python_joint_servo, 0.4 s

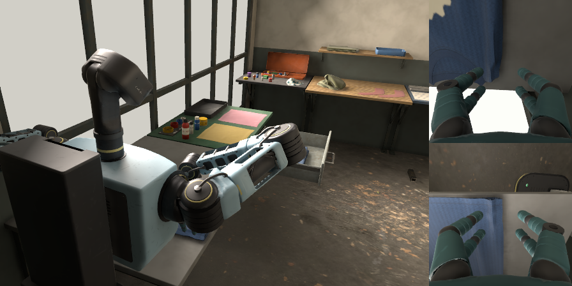R joints 111 28 -119 131 -92 64 94, 321 -66 817, 7 0 -100, -99 -9 -7, 56, tips 18 -36 131, 19 36 131, -19 35 131, -19 -36 131. L joints 91 121 -101 117 85 -77 2, 266 531 816, 6 0 -100, -99 -9 -6, 55, tips 18 36 131, 19 -36 131, -19 -35 132, -19 36 131. Torso joints 605. Base. Camera -461 -528 1512, 82 41 -40, 46 -89 3
right.servo_j([1.935, 0.491, -2.083, 2.283, -1.609, 1.119, 1.646])
right.gripper.move(0.056)
right.move_thumb(0.018, -0.036, 0.131)
right.move_index(0.019, 0.036, 0.131)
right.move_middle(-0.019, 0.035, 0.131)
right.move_ring(-0.019, -0.036, 0.131)
left.servo_j([1.581, 2.109, -1.758, 2.047, 1.486, -1.352, 0.032])
left.gripper.move(0.055)
left.move_thumb(0.018, 0.036, 0.131)
left.move_index(0.019, -0.036, 0.131)
left.move_middle(-0.019, -0.035, 0.132)
left.move_ring(-0.019, 0.036, 0.131)
torso.move(0.605)
base.move(0.000, 0.000, 0.000)

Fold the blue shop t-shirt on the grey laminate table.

right.servo_j([1.855, 0.456, -2.137, 2.251, -1.670, 1.080, 1.665])
right.move_index(0.019, 0.037, 0.131)
left.servo_j([1.540, 2.078, -1.841, 2.020, 1.452, -1.282, 0.041])
left.move_thumb(0.018, 0.035, 0.131)
left.move_middle(-0.019, -0.036, 0.132)
